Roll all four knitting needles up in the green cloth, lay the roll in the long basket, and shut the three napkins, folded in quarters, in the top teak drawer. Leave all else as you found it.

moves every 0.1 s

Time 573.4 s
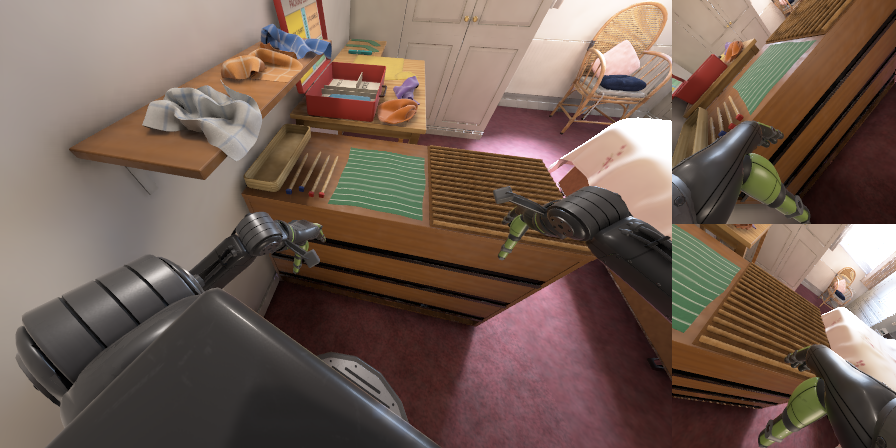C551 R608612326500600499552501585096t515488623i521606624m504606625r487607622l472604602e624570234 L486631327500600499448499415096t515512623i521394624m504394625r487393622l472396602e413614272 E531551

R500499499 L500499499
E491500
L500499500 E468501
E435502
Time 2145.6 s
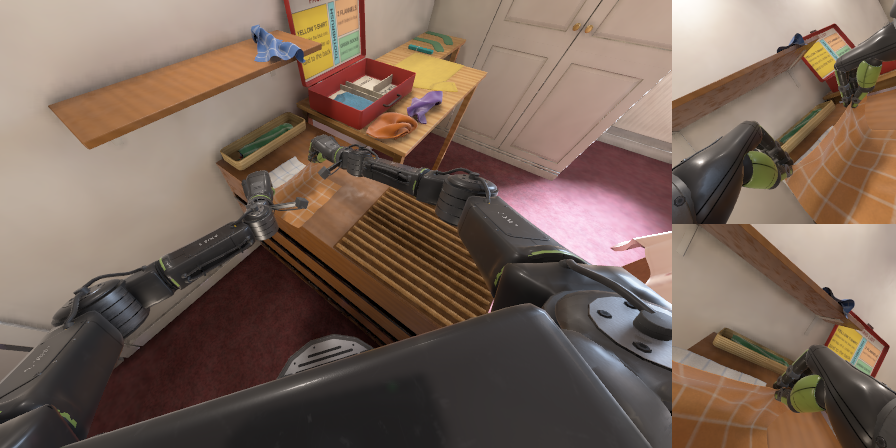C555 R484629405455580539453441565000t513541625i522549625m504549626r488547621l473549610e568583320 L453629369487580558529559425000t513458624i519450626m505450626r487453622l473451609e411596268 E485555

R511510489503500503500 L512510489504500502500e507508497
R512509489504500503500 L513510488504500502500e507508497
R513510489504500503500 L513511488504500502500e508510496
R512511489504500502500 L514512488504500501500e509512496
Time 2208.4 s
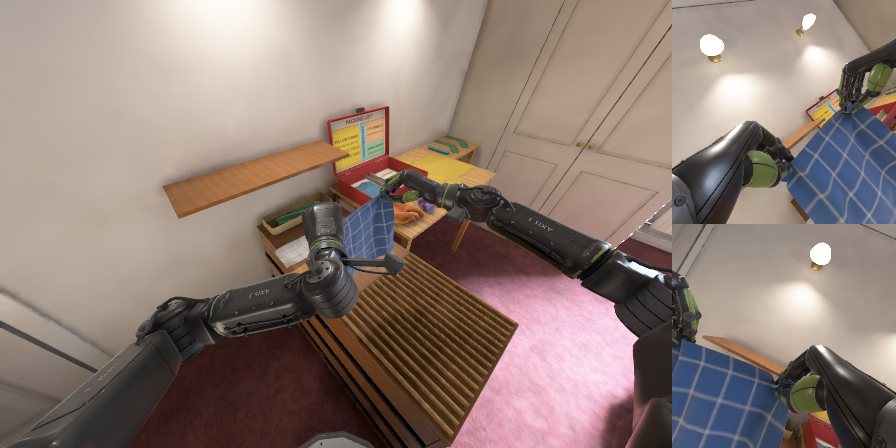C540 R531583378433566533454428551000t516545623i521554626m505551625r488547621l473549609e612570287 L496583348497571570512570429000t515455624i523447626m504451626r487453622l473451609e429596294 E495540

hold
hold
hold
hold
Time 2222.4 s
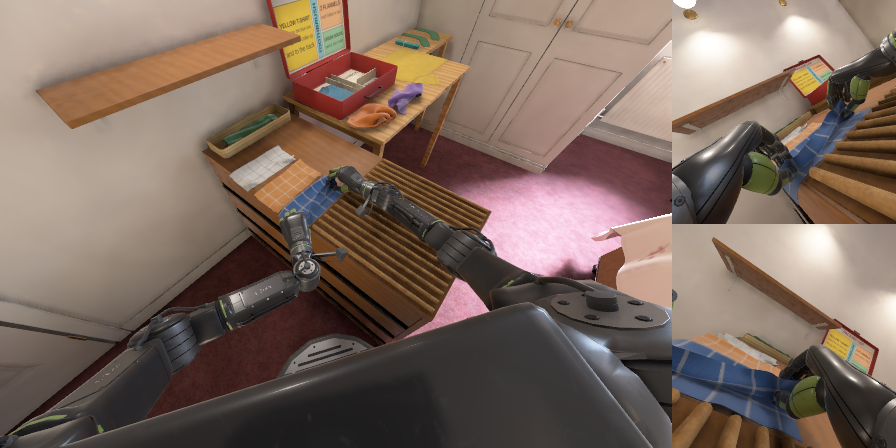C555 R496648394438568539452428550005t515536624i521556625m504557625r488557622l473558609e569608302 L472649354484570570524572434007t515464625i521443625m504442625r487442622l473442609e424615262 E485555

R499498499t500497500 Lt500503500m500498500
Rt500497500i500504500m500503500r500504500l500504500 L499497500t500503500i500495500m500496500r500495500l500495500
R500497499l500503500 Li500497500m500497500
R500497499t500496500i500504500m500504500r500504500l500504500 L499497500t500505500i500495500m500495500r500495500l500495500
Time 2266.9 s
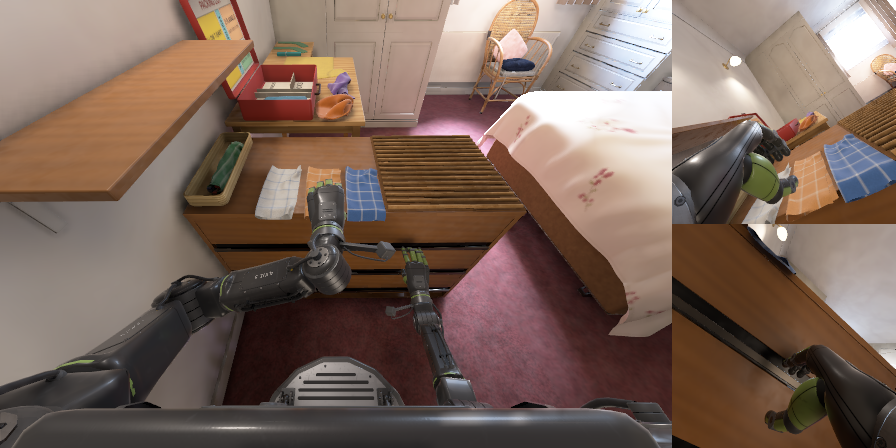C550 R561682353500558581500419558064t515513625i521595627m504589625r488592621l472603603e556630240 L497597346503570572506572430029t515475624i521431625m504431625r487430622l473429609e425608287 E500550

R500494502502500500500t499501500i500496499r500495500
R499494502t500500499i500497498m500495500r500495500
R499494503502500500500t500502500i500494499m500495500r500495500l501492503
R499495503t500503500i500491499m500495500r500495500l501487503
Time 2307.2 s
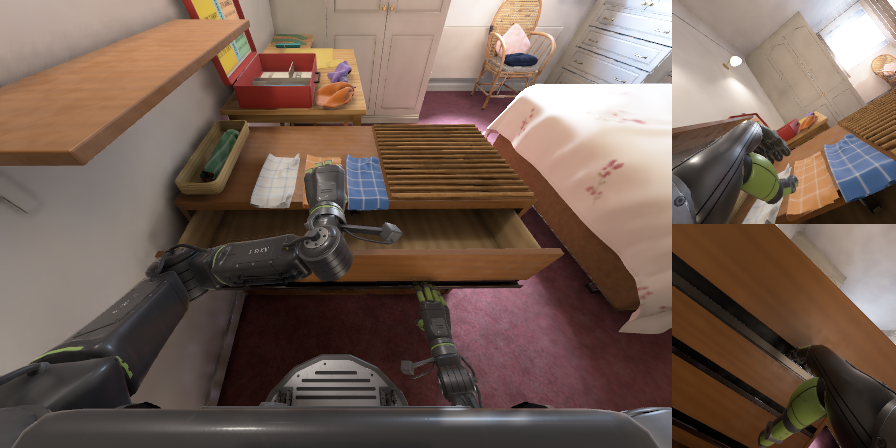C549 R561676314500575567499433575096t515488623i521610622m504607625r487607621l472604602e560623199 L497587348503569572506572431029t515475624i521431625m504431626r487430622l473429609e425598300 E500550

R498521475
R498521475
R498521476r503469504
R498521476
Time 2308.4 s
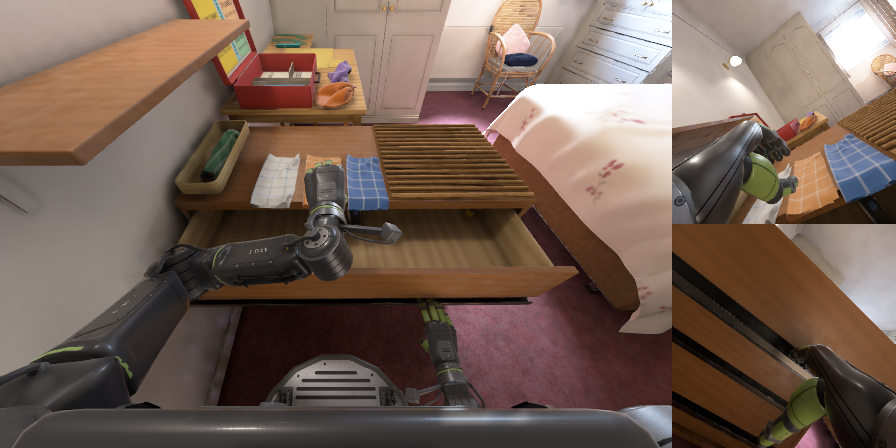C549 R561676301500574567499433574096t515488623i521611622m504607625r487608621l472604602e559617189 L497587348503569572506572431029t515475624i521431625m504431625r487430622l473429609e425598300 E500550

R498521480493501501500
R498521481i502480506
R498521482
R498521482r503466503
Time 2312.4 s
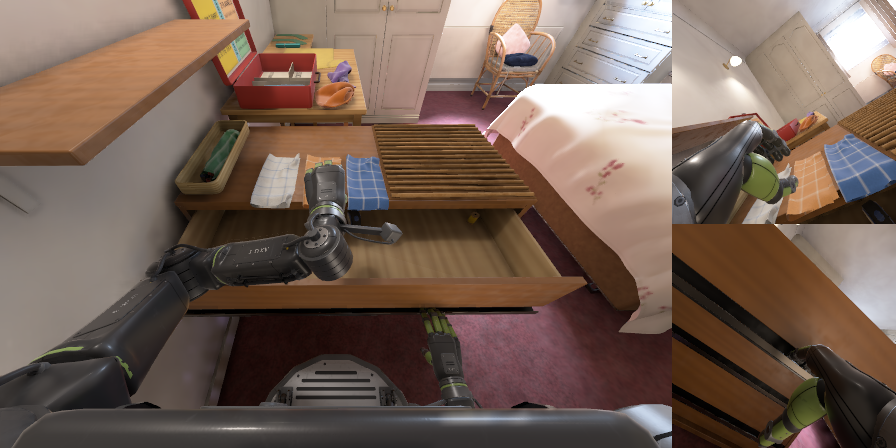C549 R561676294500575567499433575096t515488623i521611622m504607625r487608621l472604602e558613184 L497587348503569572506572431029t515475624i521431625m504431626r487430622l473429609e425598300 E500550

R498520479m500491500
R498520482
hold
Rm500491501
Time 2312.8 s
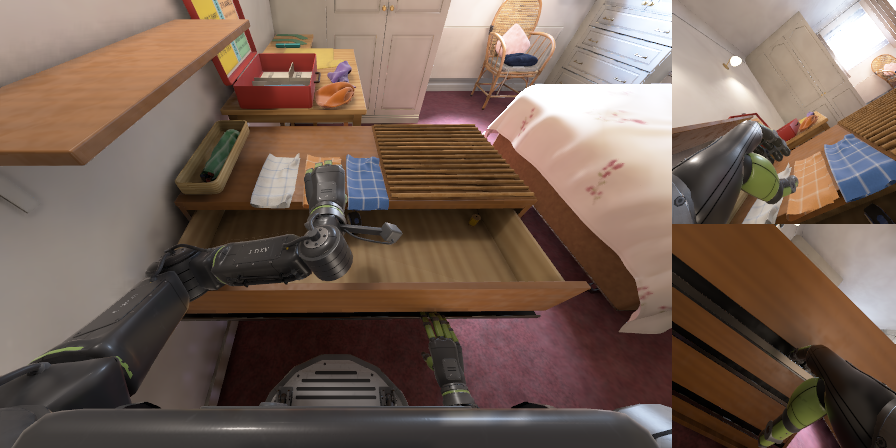C549 R561676291500574567499433574096t515488623i521611622m504606625r487608621l472604602e558612183 L497587348503569572506572431029t515475624i521431625m504431626r487430622l473429609e425598300 E500550

hold
hold
R498520484e492497497
R498520481
R498520478
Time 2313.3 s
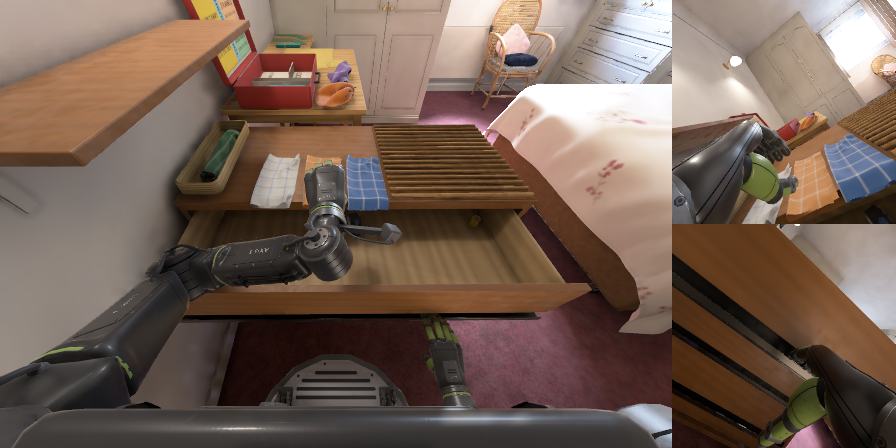C549 R561676290500575567499433575096t515488623i521611622m504606625r487608621l472604602e557612182 L497587348503569572506572431029t515475624i521431625m504431626r487430622l473429609e425598300 E500550

R498520477
R498520478m500491502r503466503
R498520480
R498520483
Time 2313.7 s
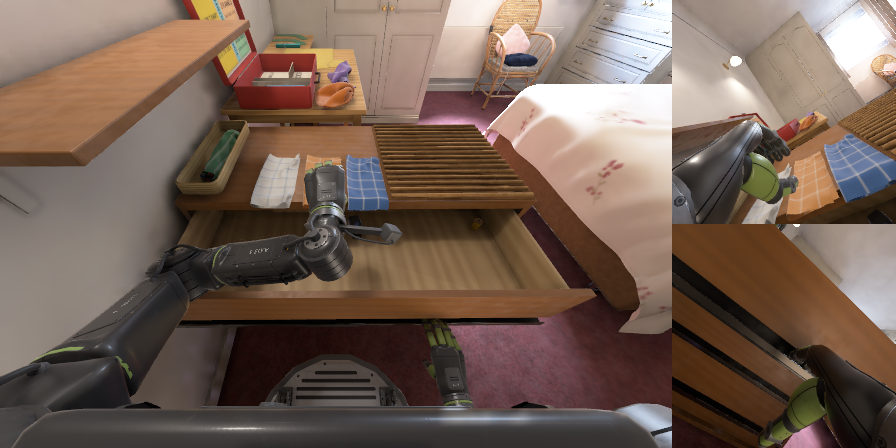C549 R561676287500574567499433574096t515488623i521611622m504607625r487608621l472604602e556610181 L497587348503569572506572431029t515475624i521431625m504431626r487430622l473429609e425598300 E500550

R498520485
Rm501491501
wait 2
R498520485
R498520482
R498520480
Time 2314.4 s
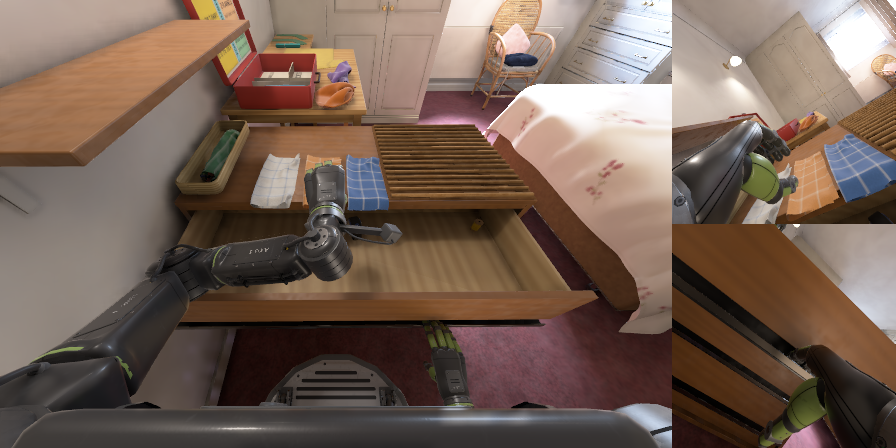C549 R561676285500575567499433575096t515488623i521611622m504607625r487608621l472604602e556609180 L497587348503569572506572431029t515475624i521431625m504431626r487430622l473429609e425598300 E500550

R498520478m500490501
R498520479
R498520480
R498520482
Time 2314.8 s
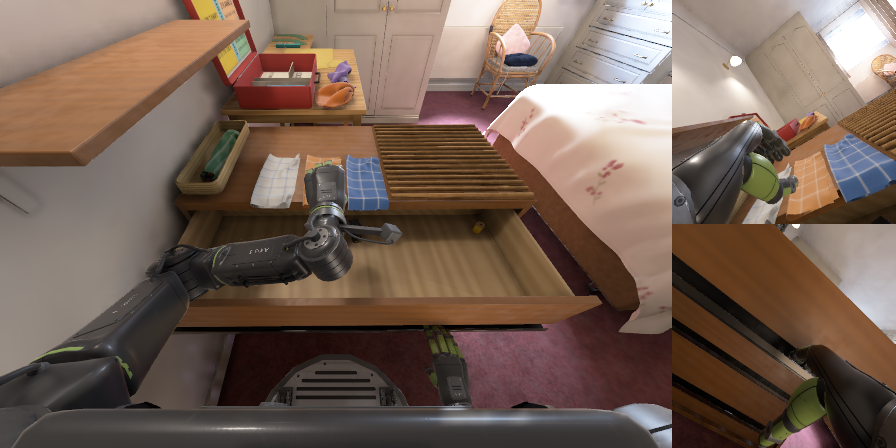C549 R561676282500574567499433574096t515488623i521611622m504606625r487608621l472604602e556608179 L497587348503569572506572431029t515475624i521431625m504431626r487430622l473429609e425598300 E500550

hold
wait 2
R498520485
R498520482
R498520479
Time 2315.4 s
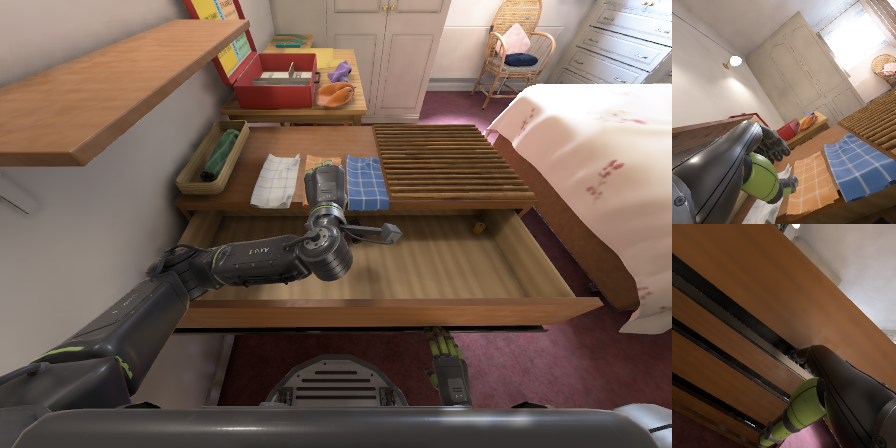C549 R561676282500574567499433574096t515488623i521612622m504607625r487608621l472604602e556607178 L497587348503569572506572431029t515475624i521431625m504431626r487430622l473429609e425598300 E500550

R498520476
R498520475
R500499500500500500500t500502501i501476507m501486501r503463502l500499501
R500499500m501484501
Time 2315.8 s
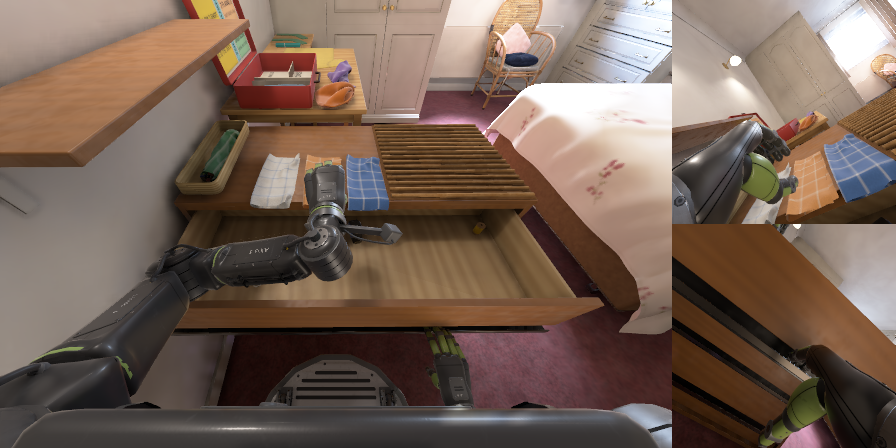C550 R561675282499575566498434575096t515488623i522607624m504603626r488604622l472604603e557607177 L497587348503570572506572430029t515475624i521431625m504431626r487430622l473429609e425598299 E500550

Rm501489500r503468500
Rm500496499r502475500
Ri499487502m500498499r502476500
Rt500499500i499488502m500500499r502478500
R499508490499502500500t500498499i499490502m500503499r502481501l500502499
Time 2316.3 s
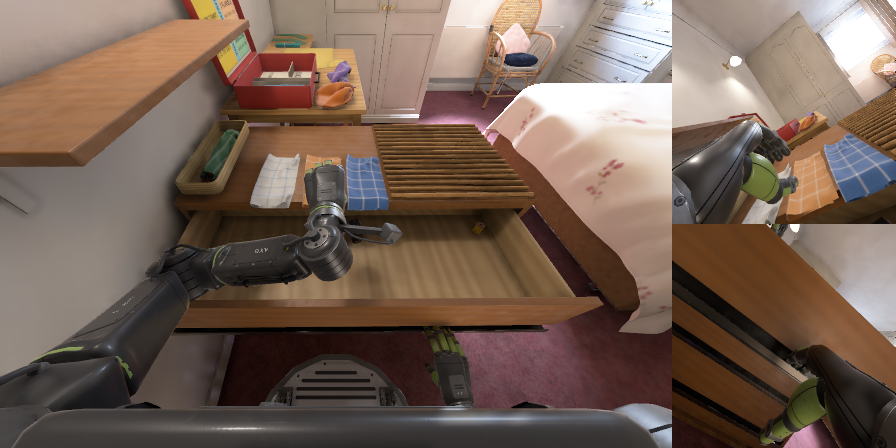C549 R561674283499573568498432573094t515490624i522601625m505597626r488598623l472603603e557607178 L497587348502570572506572431029t515475624i521431625m504431626r487430622l473429609e425598300 E500550

R498509489501502500500m499505499r502482501
R498509488502502500500m499506499r502483501
R498508486503503500500m499506499r502484502
R498507485504502500500i499488503m500506499r502484502
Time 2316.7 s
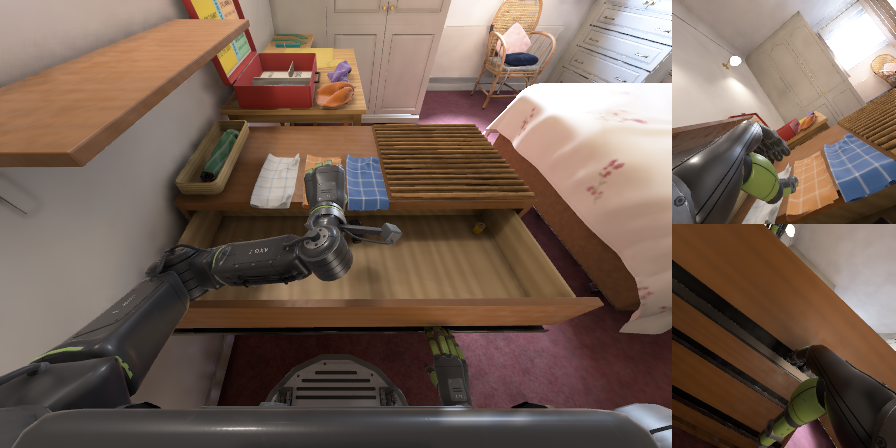C550 R561675283500570571500429570096t515488623i522604624m504603626r488603623l472605602e554608179 L497587348502570572506572430029t515475624i521431625m504431626r487430622l473429609e425598299 E500550

R498506484505501500500m500505499r502484502
R499504484504501500500r502483502
R500504489502501500500r501487502
R501496496502501500500i500504499r499510499
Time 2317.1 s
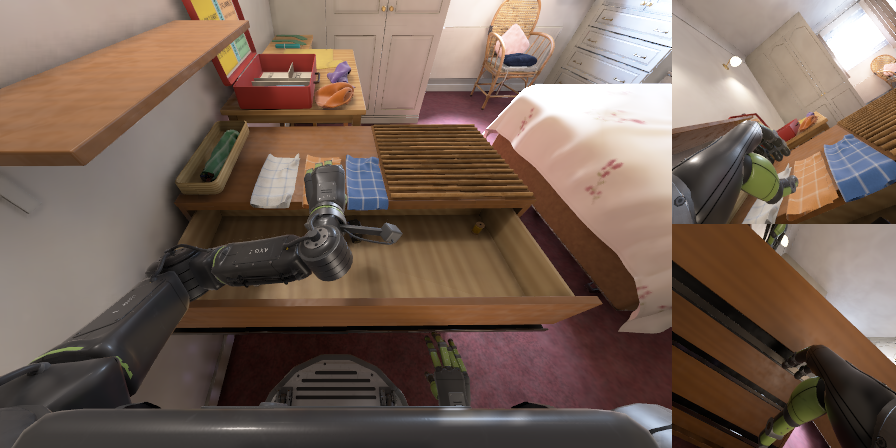C549 R560675278500565576500424565096t515488623i520593628m504608625r490588625l472605602e552608179 L497587348502569572506572431029t515475624i521431625m504431626r487430622l473429609e425598300 E500550

R501493495i501512497m500499500r498516498
R502491492i501511497m500499501r498515497
R503490491499500500500i500506498m500499501
R504490492i500503499
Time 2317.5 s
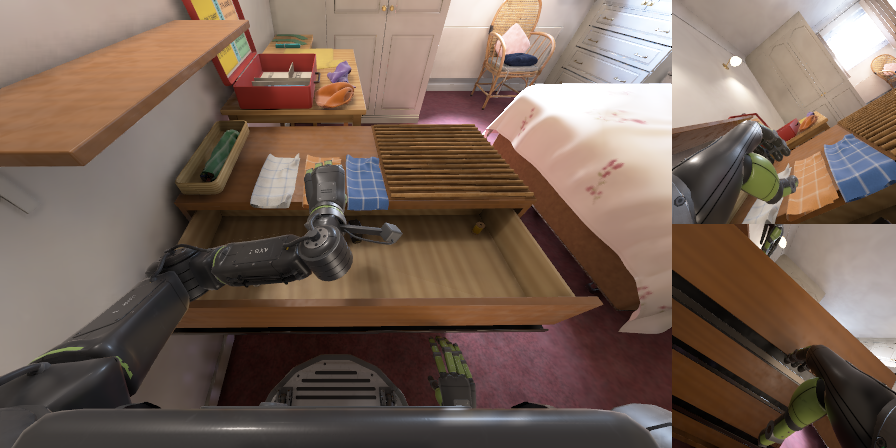C549 R561672275501565576500424565096t515489623i521604624m504607625r488606622l472605602e552604176 L497587348502569572506572431029t515475624i521431625m504431626r487430622l473429609e425598300 E500550

R503492494
R502495496
hold
hold
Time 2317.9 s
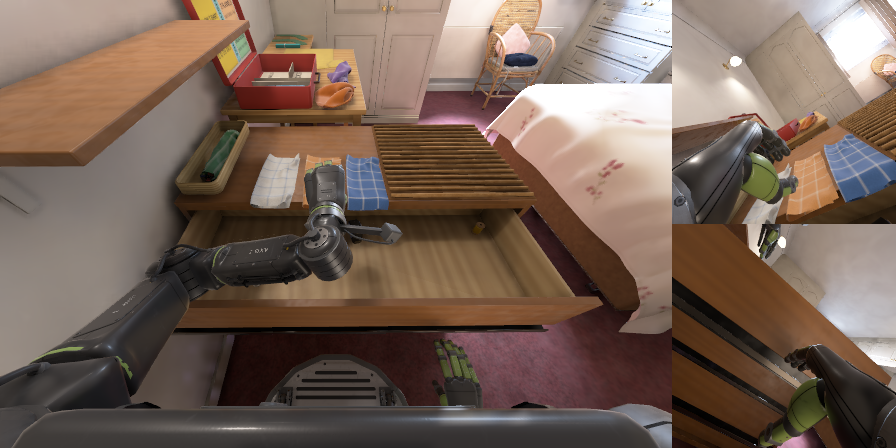C549 R562670273501565576500424565096t515488623i521606624m504607625r488606622l472605602e553602174 L497587348502569572506572431029t515475624i521431625m504431626r487430622l473429609e425598300 E500550

R499500501
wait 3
R499500502
hold
hold
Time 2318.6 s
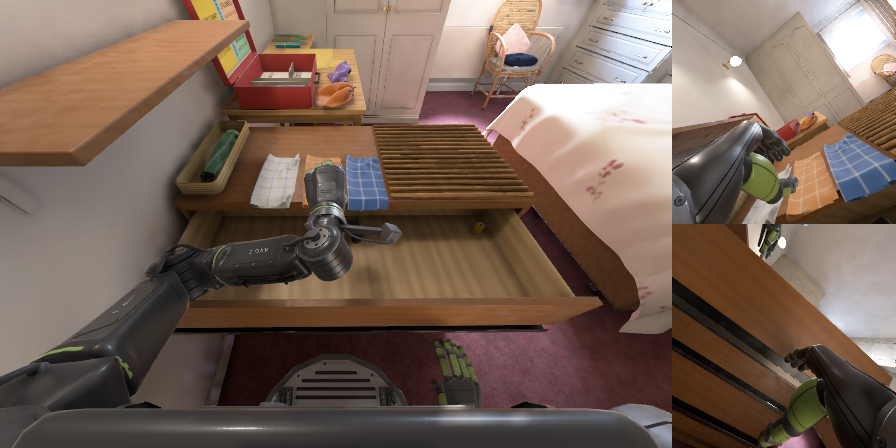C549 R562670273501565576500424565096t515488623i521606624m504607625r488606622l472605602e553602174 L497587348502569572506572431029t515475624i521431625m504431626r487430622l473429609e425598300 E500550

R500500500
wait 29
R500498500
R500496500e500496500 Le499498499
R500494501e500494500 L500501501
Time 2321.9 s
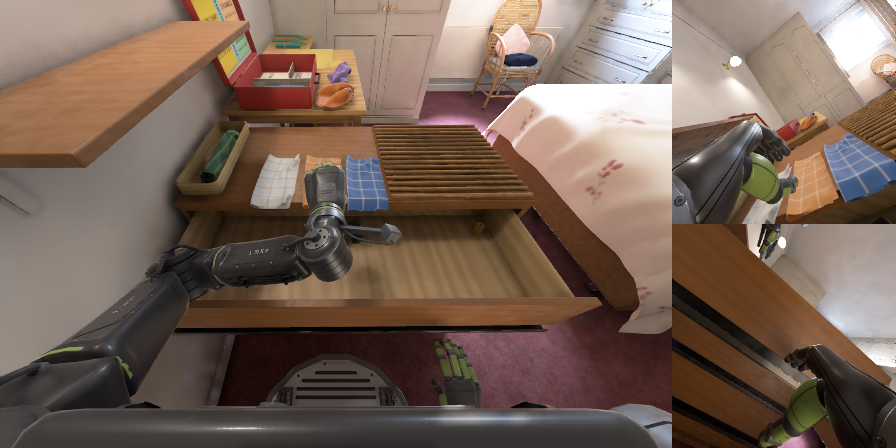C549 R561666274501565576500424565096t515488623i521606624m504607625r488606622l472605602e552599175 L496584349503569572506572431029t515475624i521431625m504431626r487430622l473429609e424595301 E500550

R500492501e499492500 Le498495496
R500489501e499489500 Le497494496
R499486500e500486500 Le497492495
R499485500e500484500 Le496491494
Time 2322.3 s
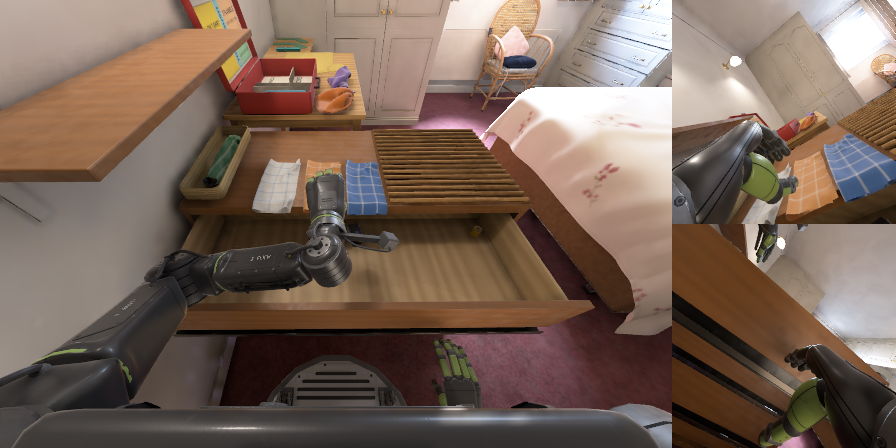C550 R570668275501565576500424565096t515488623i521606624m504607625r488606622l472605602e560601175 L505591350502569572506572431029t515475624i521431625m504431626r487430622l473429609e432599299 E500550

R500483500e500483500 Le496489493
R500481501e500482500 L499501501e496488493
R500480501e500480500 Le496488493
R500479501e500479500 Le496487493
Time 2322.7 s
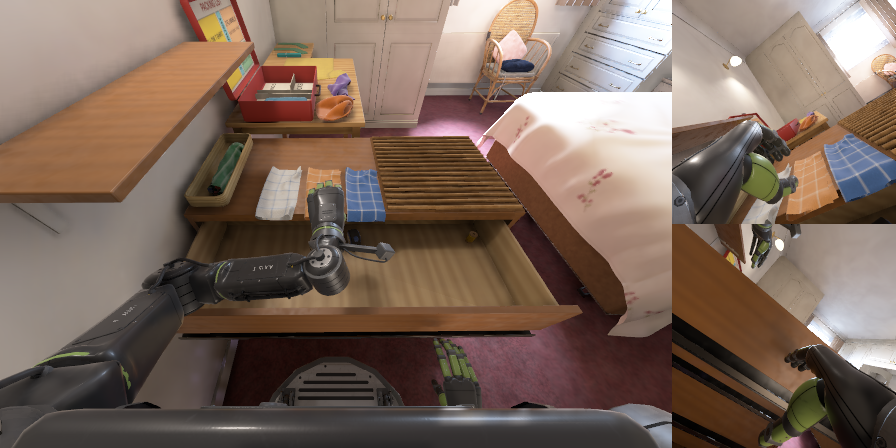C550 R565667272501566576501424566096t515488623i521606624m504607625r488606622l472605602e555600173 L500598348503569572506572431029t515475624i521431625m504431626r487430622l473429609e425601295 E500550

R500478500e500479499 Le497487493
R500478500e500479499 Le498487493
R500478501e500479499 Le498487493
R499479501e500479500 Le498486493
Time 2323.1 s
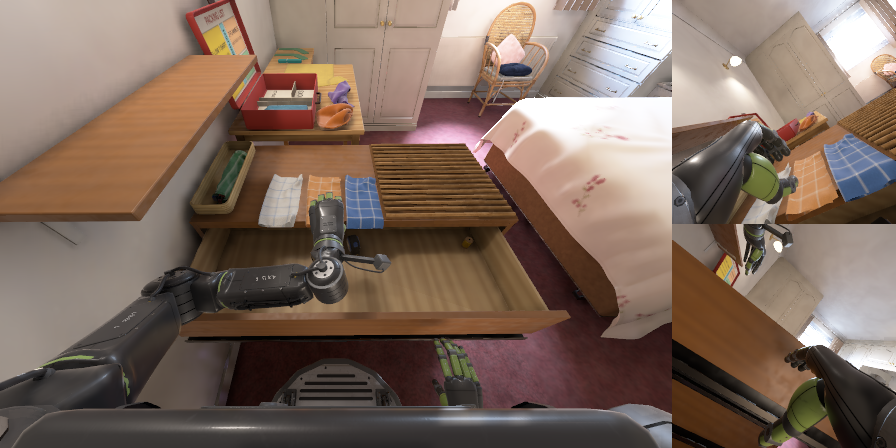C550 R566667272501566576500424566096t515488623i521606624m504607625r488606622l472605602e556600172 L501608347503569572506572431029t515475624i521431625m504431626r487430622l473429609e425605291 E500550

R499479501e500479500 Le498485494
R500480501e500480500 Le498485494
R500482501e500481501 Le499485494
R500483501e500482502 Le499485494
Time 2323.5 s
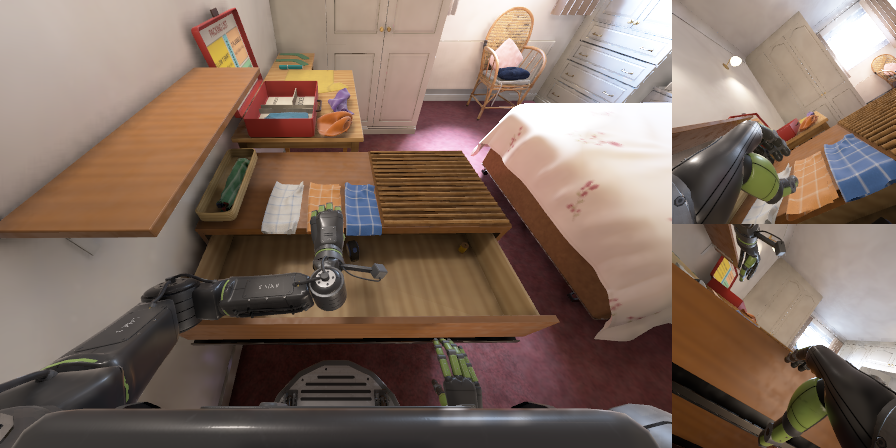C550 R563668272501566576501424566096t515488623i521606624m504607625r488606622l472605602e553602172 L498618347503569572506572431029t515475624i521431625m504431626r487430622l473429609e421608289 E500550

R500485500e500484501 L500500501e500487495
R500487500e500487500 Le500490496
R500489501e500490499 L500499501e500493498
R500491501e500492499 Le500494498
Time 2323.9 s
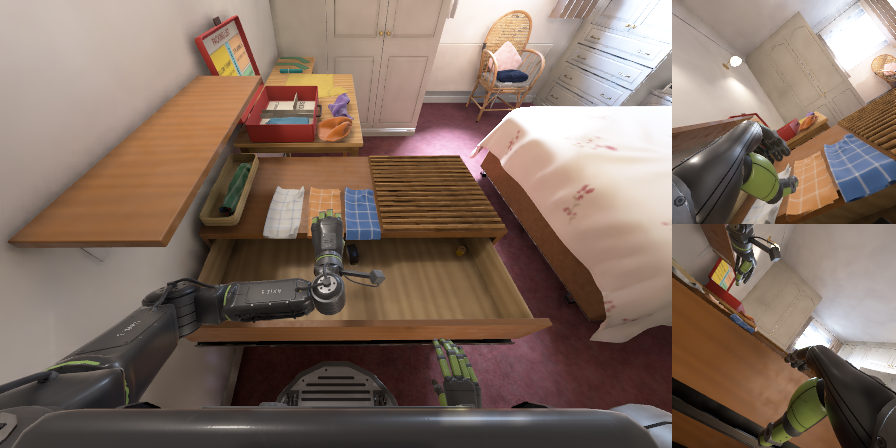C550 R562667274501565576501424565096t515488623i521606624m504607625r488606622l472605602e551600175 L498621349503569572506572431029t515475624i521431625m504431625r487430622l473429609e421607289 E500550

R499494500e500494500
Re500497500 L499499501
R500499501
hold
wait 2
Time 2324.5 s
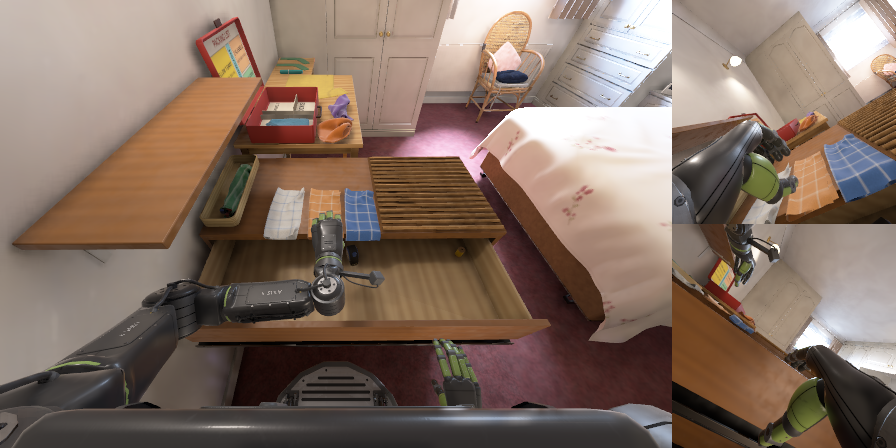C550 R566668272502565576501424565096t515488623i521606624m504607625r488606622l472605602e555600173 L502623348504569572505572431029t515475624i521431625m504431626r487430622l473429609e425608288 E500550

hold
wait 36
R500491501499499501500t500502501i500497501m500497500r499497500l500498501 L500501500t500501500i500499500m500499500r500499500l500499500
R500483502t500505502i500494502m500495500r499495500l500496502 L500502500500501499500t500502500i500498500m500498500r500498500l500498500
R500477502499498501500i500495501 L501502500500502499500t500502500l500498500
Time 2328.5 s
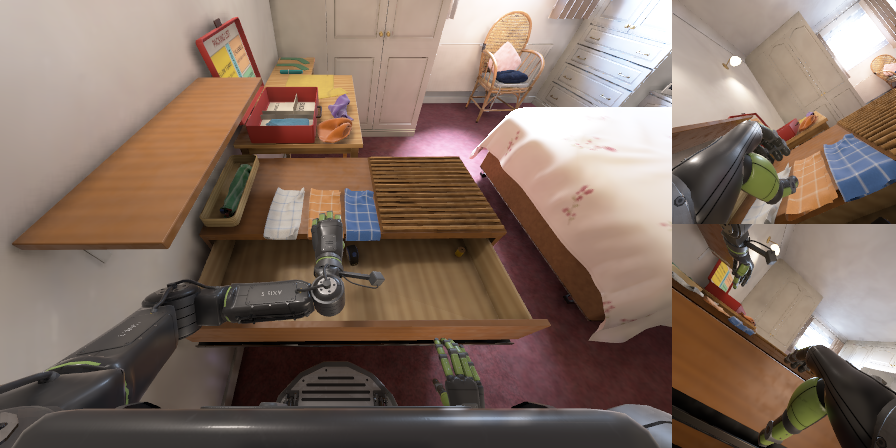C550 R566664272500566575501425566096t515490624i521603625m504604625r487603622l472602603e556598172 L502623348504569572505572430031t515476624i521430625m504430626r487429622l473428609e424608288 E500550

R501474502499498502500t500505501i500497501m500501500r500495500l501496502 L500502500500502499500t500503500i500498500m500498500r500498500l500497500
R501472503499498502500m500502500 L500502500500502498500t500502500l500498500
R501471503498498501500t500504500i500495500m500495500r500496500l500497502 L500502500500502498500t500502500i500498500m500498500r500498500l500498500
R501471504499497502500t500503500i500496500m500494500r500496500l500497502e506484491 L500502500500503498500
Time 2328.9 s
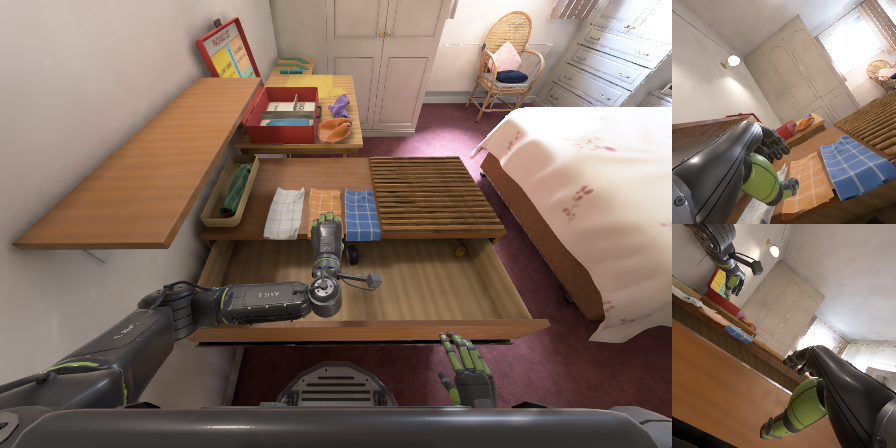C550 R567652273497568573501427568090t515496625i521598626m504602625r487598622l472598605e561590167 L503624348508569572505572430036t515479624i521428625m504428626r487427622l473425609e423608287 E500550

R500473505499497502500t500503500i500497500m500491500r500496500l500499501e488491494 L501503500499503498500t500502500i500498500m500498500r500498500l500498500
R499475508499498502500t500503500i500497500m500495500r500497500l500497501e477497497 L500503500499503498500
R498476511498498502500t500503500m500495500r500496500l500496502e482499499 L500503500500503498500t500502500i500498500m500498500r500498500l500498500
R498477515498498502500t500503500m500496500l500498501e498500500 L500504500500503498500
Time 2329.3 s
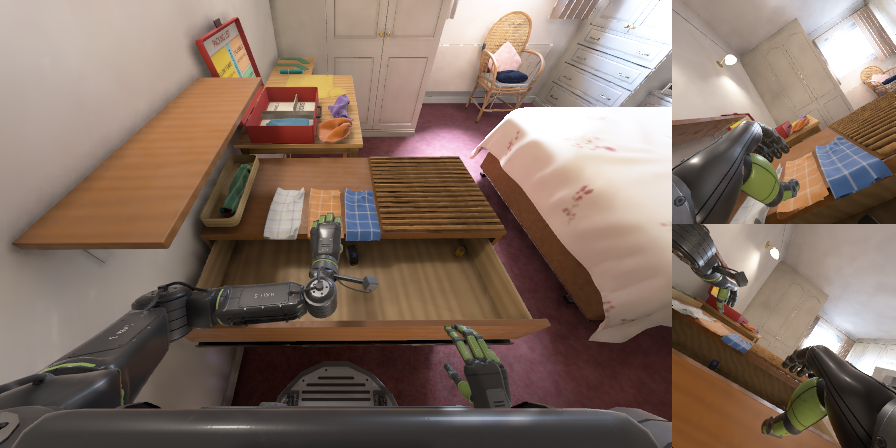C550 R567641276492569572501428569079t515500625i521593626m504594625r487593622l473593608e555587165 L503625347513569571504571430040t515481624i521426625m504425626r487425622l473423609e421608287 E500550

R497478518499498502500t500503500i500497500m500496500r500497500l500499500e514501501 L501504501500503498500t500502500i500498500m500498500r500498500l500498500
R496482520499498502500t500503500m500497500e524504504 L501504501500502498500
R495486522499498503500t500503500m500497500r500498500l500499501e528507506 L501504500500503498500t501502500i500498500m500498500r500498500l500498500
R494491523499497503500i500497500e528512511 L501504500500503498500
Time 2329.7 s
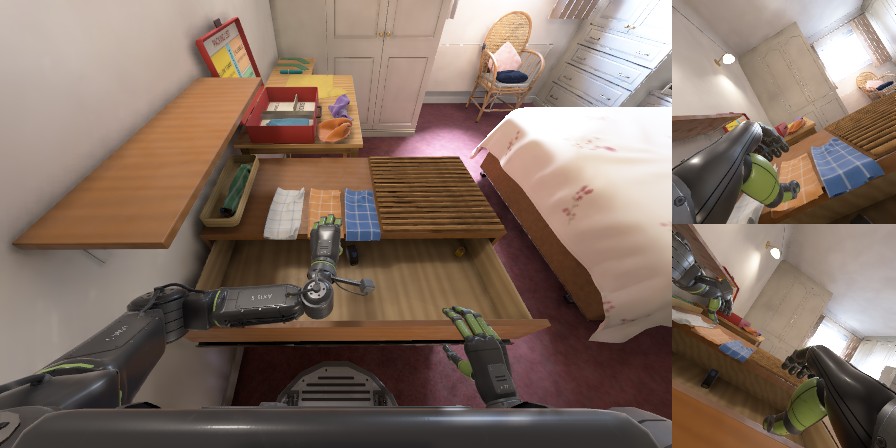C550 R565634285487570570501429571071t515504625i521591626m504589625r487590622l472592608e564589167 L504627347518569570503571430044t515482624i521424625m504423626r487423622l473421609e419607286 E500550

R493495523499497502500t499500500i500501500m500499500r500498500l500498501 L501504500500503498500t500502500i500498500m500498500r500498500l500498500
R491497524499497502500t500502500i500498500m500499500 L501505500499503498500
R491498526499497503500t500501500i500501500r500498500l500499500 L501505500499503498500t500502500i500498500m500498500r500498500
R490498527499497503500 L501505501500502498500l500499500
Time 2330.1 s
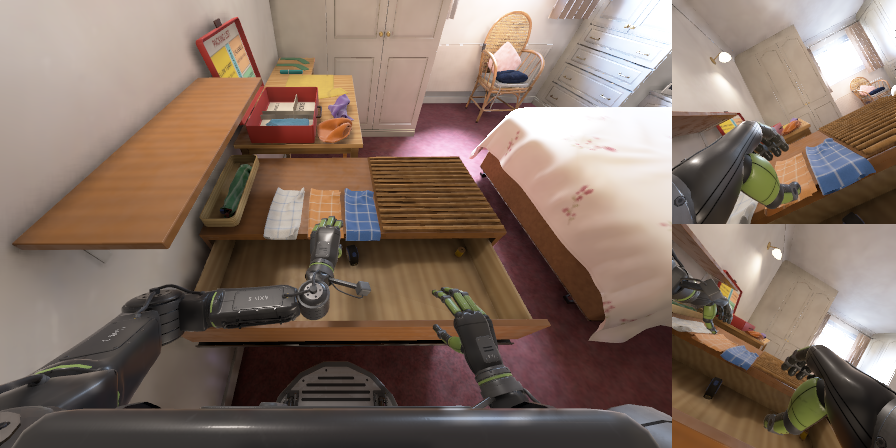C550 R562632294482570569501430572069t515505625i521589626m504588625r487588622l472590609e577596174 L504629347523569569502571429047t515484624i521422625m504421626r487421622l473419609e418607285 E500550

R489499527499497503500t500503500i500498500m500498500r500498500l500499500 L502506501500502498500t500502500i500498500r500498500l500498500
R489499527500497503500 L502507500500503498500t500502500m500499500
R489499528500497502500m500498500 L503508500500503498500t500502500i500498500m500498500r500498500l500498500
R488500528500498503500i500498500 L504509501500503498500t500502500
